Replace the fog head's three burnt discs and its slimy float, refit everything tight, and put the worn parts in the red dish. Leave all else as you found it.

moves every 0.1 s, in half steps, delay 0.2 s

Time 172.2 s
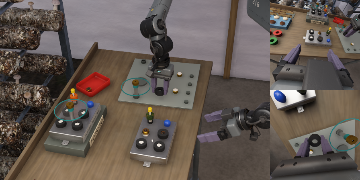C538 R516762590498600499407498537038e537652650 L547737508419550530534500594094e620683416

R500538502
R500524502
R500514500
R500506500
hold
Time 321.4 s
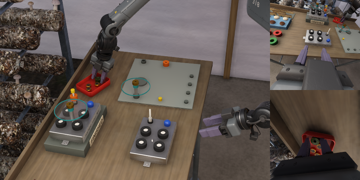C538 R446772631472596507587529459035e520653632 L547737508419550530535500594048e620683417

R504472502500498500509
R524464507502486496500
R547458517505472490500e517448551
R572464528507468488500
R590476531505468488500
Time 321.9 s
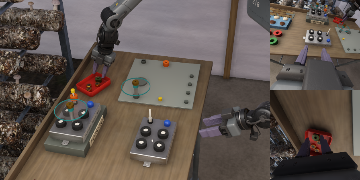C538 R451763633474596506591526469044e522645641 L547737508419550530535500594048e620683417

R602488534505466488500
R602494534503466488500
R600498534503466488500
R600500534503466490500
R600502534501466490500
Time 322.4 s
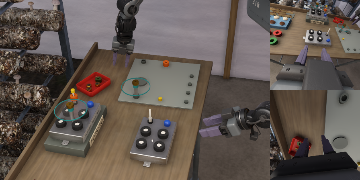C538 R477759642483598505599517501044e536634656 L547737508419550530535500594048e620683417

R600502536501466488500
R600504534501468490500
R598508534501468490500
R600512534499466490500
R598514534499466490500
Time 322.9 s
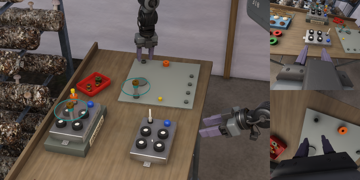C538 R505760652492600503594507533044e549627665 L547737508419550530535500594048e620683417

R584524529499466490500
R563532522497468490500
R535526510498480494500
R512516503
R500510500
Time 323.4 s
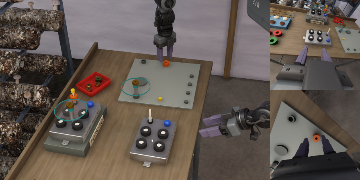C538 R525766659500600500582500558044e552626666 L547737508419550530535500594048e620683417

R498506500
hold
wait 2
R500502498
R500506496
R500514496
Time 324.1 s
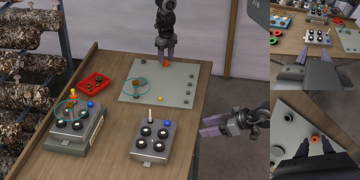C538 R525768659500600500581500558044e551628666 L547737508419550530535500594048e620683417

R500522496
R500522498
R500516502
hold
hold
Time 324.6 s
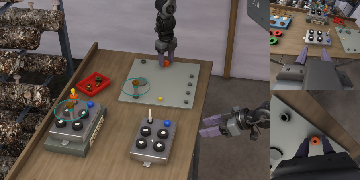C538 R525773658500600500581500558044e548631664 L547737508419550530535500594048e620683417

R500500500500500500496
hold
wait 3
R500500500500500500496
hold
R500500500500500500496
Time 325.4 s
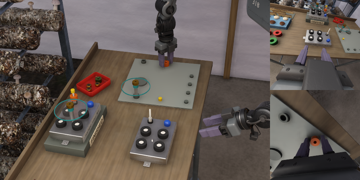C538 R525773658500600500582500558036e548631664 L547737508419550530535500594048e620683417

hold
R500500500500500500496
hold
R500500500500500500496
hold
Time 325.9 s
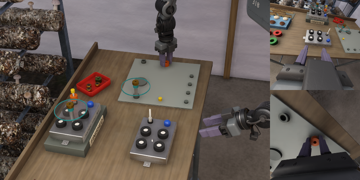C538 R525773658500600500582500558028e548631664 L547737508419550530535500594048e620683417

R500500500500500500496
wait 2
R500490500
R500478496500498500505
R495462480500484500500
R491452456500470500500
R486452433500464500500
R483458417500464498500
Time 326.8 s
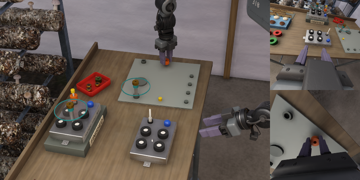C538 R524767655500600500576500565028e552626666 L547737508419550530535500594048e620683417

R481464407500464498500
R480466405500462500500
R480470405500462500500
R480474403500464500500
R480476403500464500500e455518477
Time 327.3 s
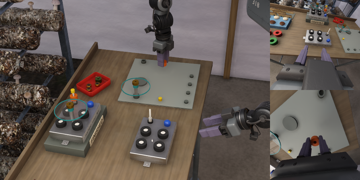C538 R519756631500600500549500587028e549627665 L547737508419550530535500594048e620683417

R480476403500464500500
R476474405500462500500
R482478405500462498500
R482480403500464500500
R480480403500464500500
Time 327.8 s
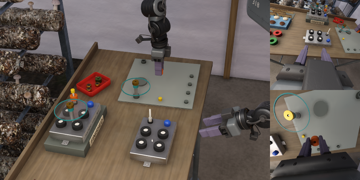C538 R514749605500600500515500599028e535632656 L547737508419550530534500594048e620683417

R480480401500464500500
R478482401500464500500
R478486401500462500500e435512424
R480488403500462498500
R480490401500464500500
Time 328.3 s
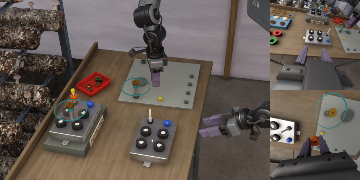C538 R509744578499600500481500598028e518638639 L547737508419550530534500594048e620683417

R482498405500464500500
R485514421500462500500
R487526443500466500500
R494526470500480500500
R500520492
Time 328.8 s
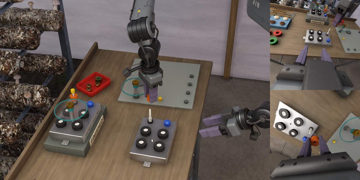C538 R504744553500600500447500585028e507642617 L547737508419550530534500594048e620683417

R500514502498498500500
R500508502
hold
hold
R500500500
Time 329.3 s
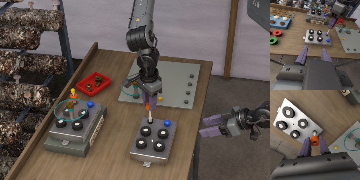C538 R504748551500600500442500582028e507644616 L547737508419550530535500594048e620683417

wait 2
R500502498
R498508498
R498516498
R500524500
R500538500
R500550500
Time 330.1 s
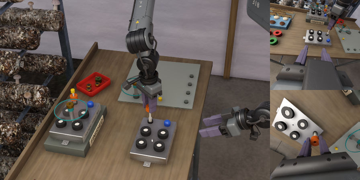C538 R503752551500600500442500582028e508645615 L547737508419550530535500594048e620683417

R500542500
R502526500
R500510500
hold
hold
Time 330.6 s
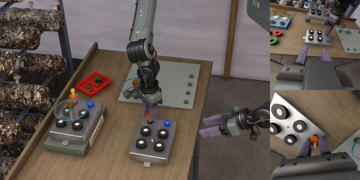C538 R503760551500600500442500582028e509650613 L547737508419550530535500594048e620683417

R500502500500500500512
hold
hold
hold
hold
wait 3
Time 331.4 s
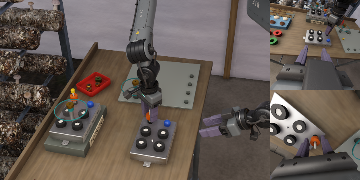C538 R503761551500600500442500582040e509650613 L547737508419550530535500594048e620683417

R500484500
R500468500
R498452502e492470508
R500446504500500500491
R507454524
R515472551
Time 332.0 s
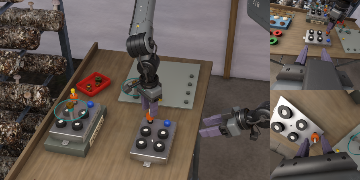C538 R503751551500600499442500582040e507645615 L547737508419550530535500594048e620683417

R520496577
R525518593
R530530598
R528536597
R527542593
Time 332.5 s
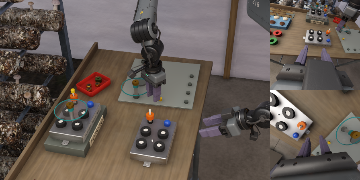C538 R509751572500600500442500582031e516641634 L547737508419550530535500594048e620683417

R523550587
R518560567
R513562543
R505544520e500512494
R502522506
